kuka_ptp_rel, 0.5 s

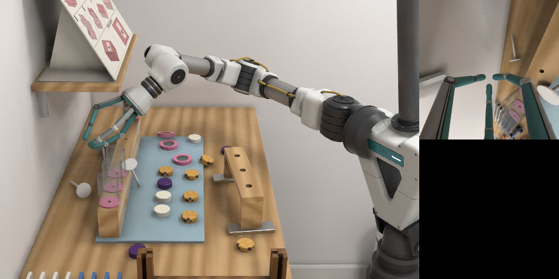R joints 105 86 -71 98 -103 57 62, 707 -494 171, 82 -4 -57, -38 72 -59, 20, tips 0 -16 200, 14 8 200, -14 8 200. Torso joints 187. Base. Camera 1156 894 868, -46 -78 -43, -86 50 1

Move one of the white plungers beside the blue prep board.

PTP_REL {A1 -1.33, A2 -2.97, A3 -10.20, A4 -16.02, A5 22.26, A6 -9.86, A7 -16.03}
GRIP(20.2)
